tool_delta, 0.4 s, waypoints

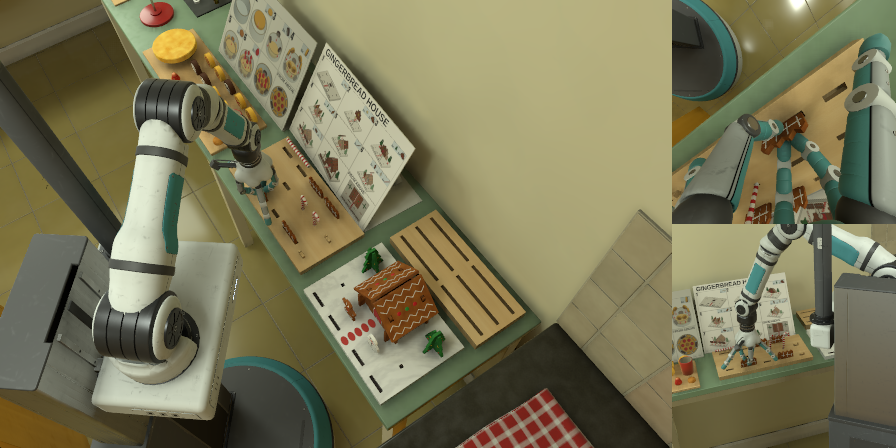R -286 1325 893, -1 100 7, 84 -3 54, 14, tips 0 -15 146, 109 -36 133, 9 12 147, -9 12 146, -106 -34 135. Base. Camera 1370, -5 86 50, 100 6 0

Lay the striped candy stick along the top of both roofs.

R500500498t500500500i504499496m500500500r500500501l495498496 B501500500
